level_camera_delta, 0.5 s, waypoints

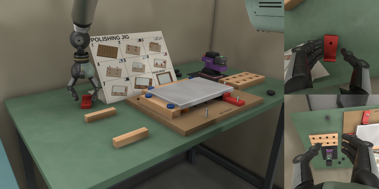R 551 99 1088, 0 100 0, -80 0 -60, 54, tips 0 -37 145, 23 35 146, 0 34 146, -23 35 146. L -234 365 926, 0 100 -1, -99 0 -14, 49, tips 0 34 145, 23 -32 147, 0 -32 147, -23 -32 147. Base. Camera 405, 0 36 93, 100 0 0

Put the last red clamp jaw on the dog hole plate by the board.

R500500500500500500501t500500500i500500500m500500500r500500500 L502526500501500500501t500501500i500500500m500500500r500500500 B500500500
